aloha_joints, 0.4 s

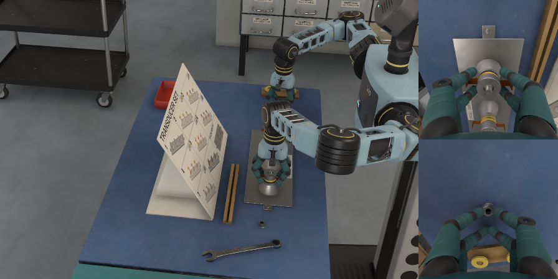R joints -45 83 37 135 -99 88 -124, 325 -337 16, 0 0 -100, 96 -28 0, 12, tips 18 -14 131, 19 14 131, -19 6 128, -19 -6 128. L joints 112 43 -114 120 -80 75 67, 393 129 54, 0 0 -100, 99 -11 0, 36, tips 18 26 131, 19 -26 131, -19 -25 131, -19 26 131. Torso joints 591. Base. Camera 565 1517 1164, 1 -82 -58, -100 -2 2
[1.957, 0.743, -1.991, 2.098, -1.401, 1.303, 1.163, 0.33, 0.018, 0.026, 0.131, 0.019, -0.026, 0.131, -0.019, -0.025, 0.131, -0.019, 0.026, 0.131, -0.780, 1.442, 0.652, 2.355, -1.732, 1.542, -2.159, 0.11, 0.018, -0.014, 0.131, 0.019, 0.014, 0.131, -0.019, 0.006, 0.128, -0.019, -0.006, 0.128, 0.591, 0.000, 0.000, 0.000]

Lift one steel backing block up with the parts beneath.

[1.957, 0.743, -1.991, 2.093, -1.398, 1.305, 1.167, 0.01, 0.018, 0.013, 0.131, 0.019, -0.013, 0.131, -0.019, -0.013, 0.131, -0.019, 0.013, 0.131, -0.761, 1.435, 0.675, 2.360, -1.705, 1.578, -2.153, 0.16, 0.018, -0.017, 0.131, 0.019, 0.018, 0.131, -0.019, 0.009, 0.128, -0.019, -0.009, 0.128, 0.591, 0.000, 0.000, 0.000]
